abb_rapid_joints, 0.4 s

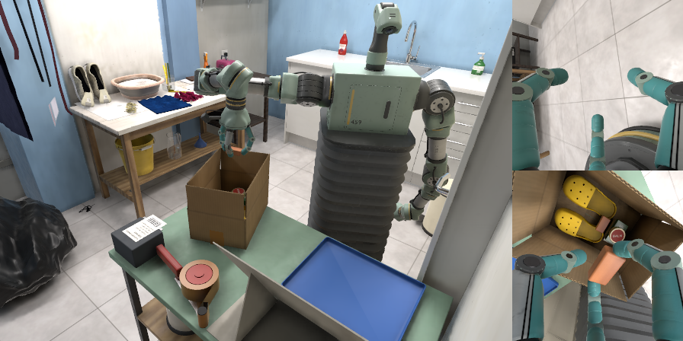R joints 126 87 -105 127 -132 139 -4, 300 -443 1065, -1 -7 -100, -99 14 0, 43, tips 0 -24 143, 31 11 145, -30 11 145. L joints -11 23 -107 32 -83 36 58, -311 293 454, -78 -12 -61, 19 89 -42, 80, tips 0 48 147, 41 -24 146, -42 -24 146. Torso joints 377. Base. Camera 1233 -235 1544, -86 -12 -50, -15 99 1
T_ROB_R: MoveAbsJ [125.5,87.3,-105.1,127.1,-131.8,138.8,-4.1], vmax, fine, tool0;
T_ROB_R: g_MoveTo 42.9;
T_ROB_R: Set_thumb [0.0,-23.7,142.9];
T_ROB_R: Set_index [30.8,11.1,145.1];
T_ROB_R: Set_middle [-29.9,11.1,145.1];
T_ROB_L: MoveAbsJ [-11.3,22.7,-107.4,31.9,-82.8,36.4,57.5], vmax, fine, tool0;
T_ROB_L: g_MoveTo 80.0;
T_ROB_L: Set_thumb [0.0,48.5,146.6];
T_ROB_L: Set_index [41.1,-24.0,146.4];
T_ROB_L: Set_middle [-41.6,-23.9,146.5];
Set_torso [377.3];
Set_base [0.0,0.0,0.0];

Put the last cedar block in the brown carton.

T_ROB_R: MoveAbsJ [115.1,90.9,-110.6,129.8,-130.7,119.4,6.5], vmax, fine, tool0;
T_ROB_R: g_MoveTo 28.0;
T_ROB_R: Set_thumb [0.0,-22.9,142.7];
T_ROB_R: Set_index [15.4,8.3,140.6];
T_ROB_R: Set_middle [-14.9,8.3,140.3];
T_ROB_L: MoveAbsJ [-11.3,22.7,-107.4,32.0,-82.9,36.3,57.7], vmax, fine, tool0;
T_ROB_L: g_MoveTo 80.1;
T_ROB_L: Set_thumb [0.0,47.6,146.7];
T_ROB_L: Set_index [41.2,-24.0,146.3];
T_ROB_L: Set_middle [-41.5,-23.8,146.5];
Set_base [0.0,-0.1,0.0];
